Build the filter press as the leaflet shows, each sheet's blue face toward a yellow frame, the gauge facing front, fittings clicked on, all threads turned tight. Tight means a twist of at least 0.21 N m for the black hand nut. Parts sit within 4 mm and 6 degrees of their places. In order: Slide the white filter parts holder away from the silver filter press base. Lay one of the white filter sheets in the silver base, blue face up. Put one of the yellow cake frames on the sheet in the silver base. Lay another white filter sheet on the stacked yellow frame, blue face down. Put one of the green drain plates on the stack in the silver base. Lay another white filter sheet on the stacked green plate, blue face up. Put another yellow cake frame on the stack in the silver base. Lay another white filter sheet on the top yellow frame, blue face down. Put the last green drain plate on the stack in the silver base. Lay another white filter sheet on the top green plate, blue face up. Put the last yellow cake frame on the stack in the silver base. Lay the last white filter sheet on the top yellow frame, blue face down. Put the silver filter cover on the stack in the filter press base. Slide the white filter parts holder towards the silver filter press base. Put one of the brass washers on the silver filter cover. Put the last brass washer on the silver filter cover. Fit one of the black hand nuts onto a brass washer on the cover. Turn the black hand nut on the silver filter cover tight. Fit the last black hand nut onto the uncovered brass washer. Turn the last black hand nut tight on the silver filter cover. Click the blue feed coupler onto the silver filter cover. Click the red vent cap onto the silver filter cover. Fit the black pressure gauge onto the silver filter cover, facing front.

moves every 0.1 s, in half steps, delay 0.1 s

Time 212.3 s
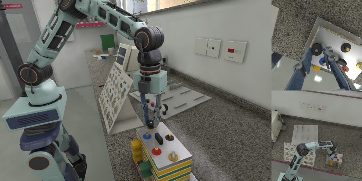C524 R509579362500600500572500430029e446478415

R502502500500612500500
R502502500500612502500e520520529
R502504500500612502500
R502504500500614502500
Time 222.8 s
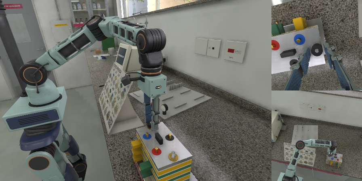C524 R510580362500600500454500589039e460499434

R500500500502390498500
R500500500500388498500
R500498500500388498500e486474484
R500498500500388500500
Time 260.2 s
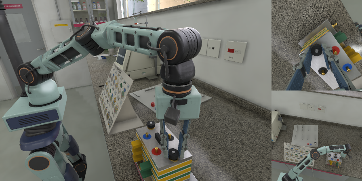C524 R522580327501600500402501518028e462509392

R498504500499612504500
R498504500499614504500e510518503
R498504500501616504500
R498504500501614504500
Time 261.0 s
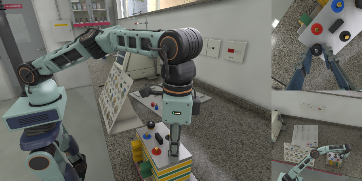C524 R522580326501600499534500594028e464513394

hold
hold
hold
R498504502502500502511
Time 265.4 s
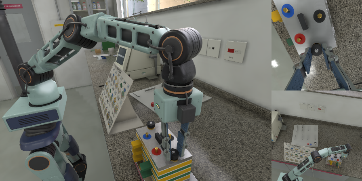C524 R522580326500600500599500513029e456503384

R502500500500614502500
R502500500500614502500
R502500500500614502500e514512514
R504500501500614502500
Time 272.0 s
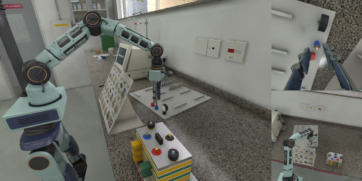C524 R527602448500600500450500413036e449496460

R498544500
R500536500
R500534500
R500530500
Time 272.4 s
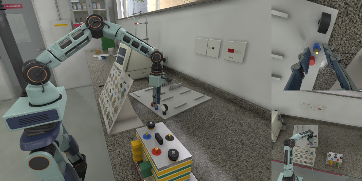C524 R527610448500600500450500413036e450500460

R500518500
hold
hold
R500500500500500500474
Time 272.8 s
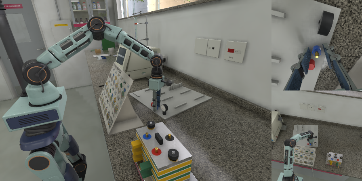C524 R527614448500600500450500413036e452502460

hold
hold
hold
hold
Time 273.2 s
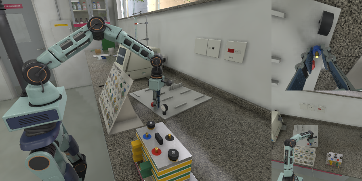C524 R527614448500600500450500413022e452502460

hold
hold
hold
hold
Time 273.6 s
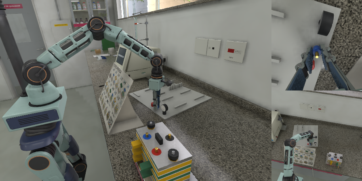C524 R527614448500600500450500413021e452502460

hold
R500472500
R500444500
R500430498
R501428496500498500500
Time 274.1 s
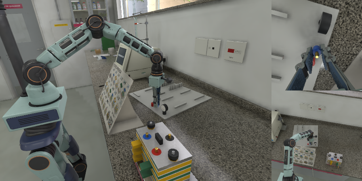C524 R527608448500600500450500413021e450498460

R498428486500492500500
R495432467500486502500
R494440432502482502500e492468469
R490452404502480502500
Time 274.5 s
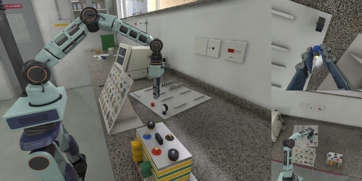C524 R526591442500600500457500410021e446488454

R488460391500480502500
R486462387500482500500
R486464387500484500500
R487464385498484502500
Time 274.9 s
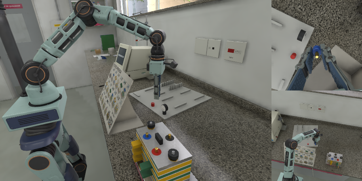C524 R524583421499600501469500405021e446483445

R486466387498484502500
R484470389498484500500
R482470386500484498500e501492450
R482470386498484498500
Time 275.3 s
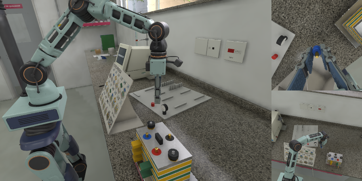C524 R521576396499600500481500402021e446479433

R482472386498484500500
R482474386498484500500
R476488385500482498500
R471506393500480498500
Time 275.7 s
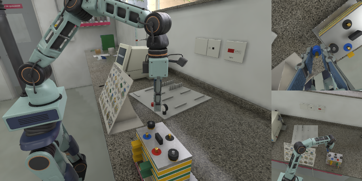C524 R517569371500600499494499400021e447479420

R472522413500482500500
R478528440500486500500
R488520474
R495506493
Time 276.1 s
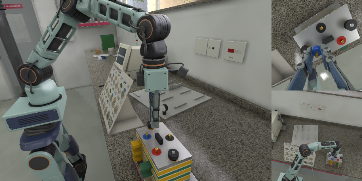C524 R511573351500600500508500400021e448481408

R500500500500500500500
hold
R500500500
R496500499
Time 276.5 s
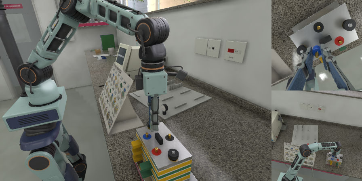C524 R510574351500600500508500400021e448481408

R482506497
R468512497
R472514498500500502500
R486514498
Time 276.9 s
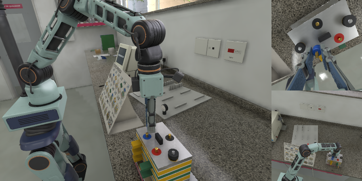C524 R507575350500600500508500400021e446479408

R496518499e509508507
R500520500e509508505
R502522502
R500524500
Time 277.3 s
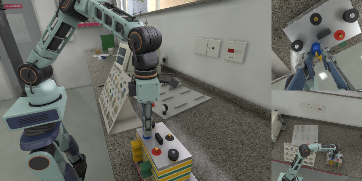C524 R505579350499600500508500400021e447480409

R500524500
R500524500
R500534500500500500500
R500542500
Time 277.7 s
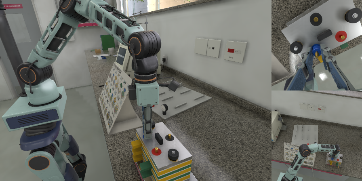C524 R505581350500600499508499400021e448481409

hold
hold
hold
hold
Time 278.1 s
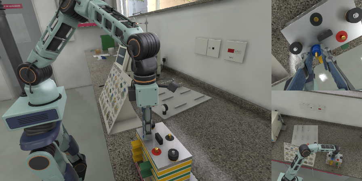C524 R505582350501600499508499400021e448481409

R500526500
R500514500
R500504498
R500496498
R500494498
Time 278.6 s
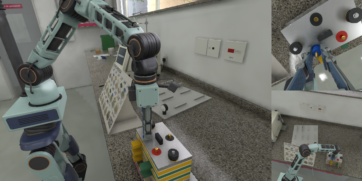C524 R505582350500600499508499400021e448480409

hold
hold
R500496498
R500498498500500500513
hold
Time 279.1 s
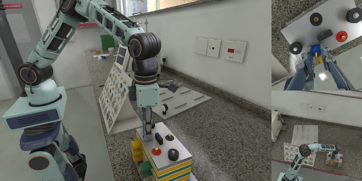C524 R505582350500600499508499400021e448480409

hold
R500502502
R500498502
R500474502
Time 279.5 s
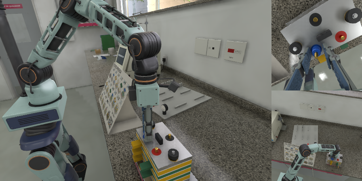C524 R505582350500600499508499400034e448480409

R502446502
R503432508498498502500
R509432524496498501500
R519452561495494503500
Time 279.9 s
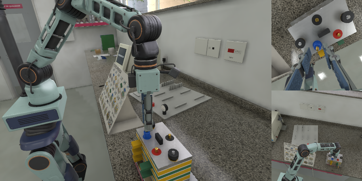C524 R506568352500600498509498400034e444476411

R526476597493492505500e495492560
R530504615495490507500e500500567
R527524619499490506503e504506557
R525534619501492506500
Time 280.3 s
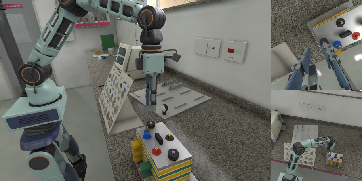C524 R511567373496600494515495401034e443475421

R525534621501492506500
R525534621501492504500
R523538621501490504500
R521538616502490502500
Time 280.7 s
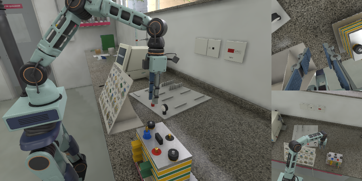C524 R516574399493600494521496402037e444477433

R520542614504492503500
R515546617504494501500
R513550617504494499500e507524551
R512550615505492497500
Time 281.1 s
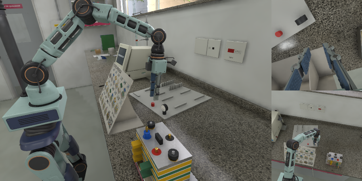C524 R520584425491600496527498404037e446482442

R510554611505492495500
R507564606505494493500
R504570600505494491500
R503568575503496490500
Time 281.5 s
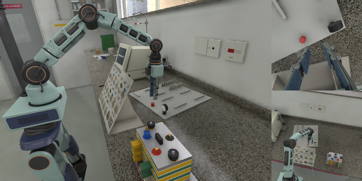C524 R522597449496600498532500405037e446488453

R501558549503496492500
R501534522
hold
hold
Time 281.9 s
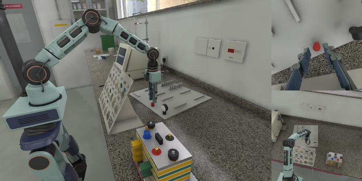C524 R522607458500600499535499406037e447493458

hold
R500514500
R500530500
R500534500
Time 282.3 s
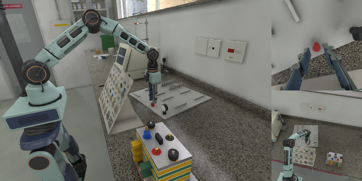C524 R523610458500600500535500406037e448494458

R500530500
R500518500
hold
hold
